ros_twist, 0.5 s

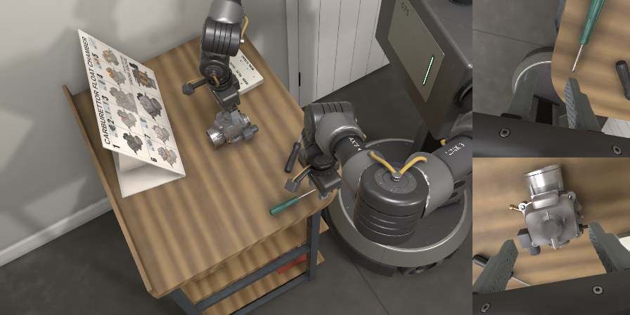R 573 -125 915, -1 0 -100, 23 -97 0, 83. L 421 183 922, 0 1 -100, 22 -98 -1, 33. Base. Camera 623 654 1989, -3 -50 -86, -96 26 -12

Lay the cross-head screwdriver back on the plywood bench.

right_twist: {linear: {x: 0.003, y: -0.001, z: -0.082}, angular: {x: 0.00, y: -0.02, z: 0.02}}
right_gripper: {position: 0.083}
left_twist: {linear: {x: 0.000, y: 0.000, z: 0.000}, angular: {x: 0.00, y: 0.00, z: 0.00}}
left_gripper: {position: 0.033}
cmd_vel: {linear: {x: 0.000, y: 0.000}, angular: {z: 0.000}}
